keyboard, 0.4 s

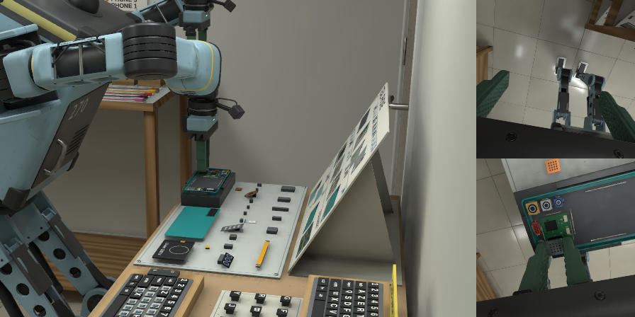R -74 501 1595, 0 100 0, -19 0 -98, 19. L -103 300 1893, 0 100 0, -17 0 -98, 110. Base. Camera 1405, 0 29 96, 100 -1 0

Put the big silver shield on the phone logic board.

R> f3 s1 x4
